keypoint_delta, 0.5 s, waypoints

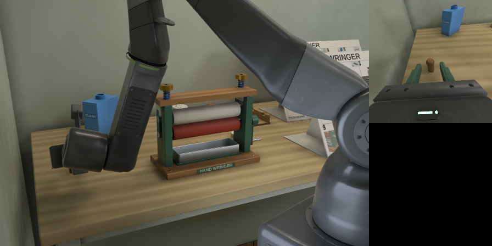R -272 355 811, -37 42 83, 91 0 41, 48. Base. Camera 1230, 0 32 95, 100 0 0

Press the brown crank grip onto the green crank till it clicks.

R488537526537501516464501484 B500500500
